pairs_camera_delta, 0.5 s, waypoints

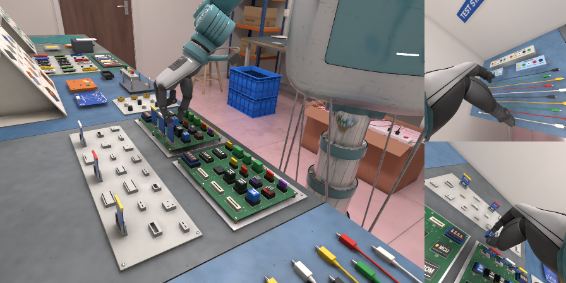R -91 -56 634, -7 89 46, -87 17 -47, 4, tips 15 32 124, 16 58 125, 6 45 63. L 301 -38 212, -5 88 47, 40 -41 82, 96, tips 15 12 123, 21 -106 124, 4 -106 125. Base. Camera 356, 5 -88 -47

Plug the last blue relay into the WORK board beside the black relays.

R: position x=+87 y=+72 z=-33 rotation rx=+0.2 ry=+0.5 rz=-0.7 grip=-4 thumb thumb_x=+1 thumb_y=+11 thumb_z=-4 index index_x=+1 index_y=-11 index_z=-4 middle middle_x=+0 middle_y=+0 middle_z=+0 | L: position x=+0 y=+0 z=+0 | base forward=+0 left=+0 turn_left=+0.0
